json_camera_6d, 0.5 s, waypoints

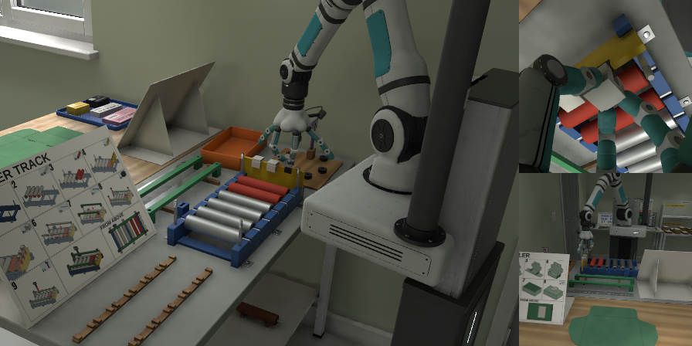R 88 -47 1592, -4 91 41, -44 35 -82, 26, tips 0 -18 144, 111 -36 130, 9 19 147, -13 20 142, -110 -35 130. Base. Camera 756, 7 -90 -42
{"arm": {"position": [0.088, -0.047, 1.592], "rotation": [0.895, 0.219, -0.388, -0.444, 0.351, -0.824], "gripper": 0.026, "thumb": [0.000, -0.018, 0.144], "index": [0.111, -0.036, 0.130], "middle": [0.009, 0.019, 0.147], "ring": [-0.013, 0.020, 0.142], "little": [-0.110, -0.035, 0.130]}, "base": [0.000, 0.000, 0.000]}

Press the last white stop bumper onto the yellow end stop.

{"arm": {"position": [0.089, -0.047, 1.594], "rotation": [0.886, 0.168, -0.431, -0.463, 0.343, -0.818], "gripper": 0.012, "thumb": [0.000, 0.008, 0.126], "index": [0.112, -0.036, 0.130], "middle": [-0.005, -0.011, 0.126], "ring": [-0.004, 0.006, 0.135], "little": [-0.111, -0.036, 0.130]}, "base": [0.000, 0.000, 0.000]}
